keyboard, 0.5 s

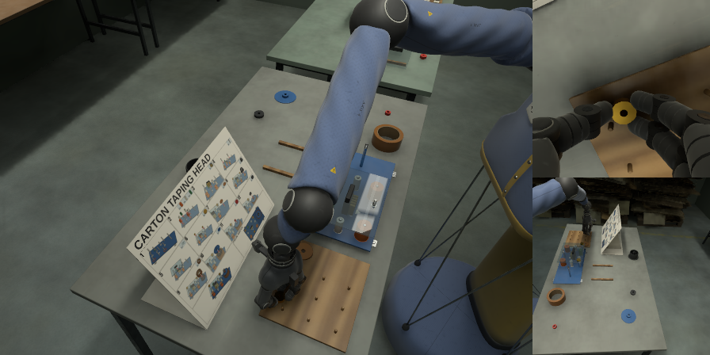R 36 871 423, 0 100 0, 75 0 66, 16, tips 0 -20 176, 15 19 178, -15 19 178. Base. Camera 903, 0 73 69, 100 0 0

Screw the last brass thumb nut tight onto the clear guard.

> d26 r74 w24 q15 x15
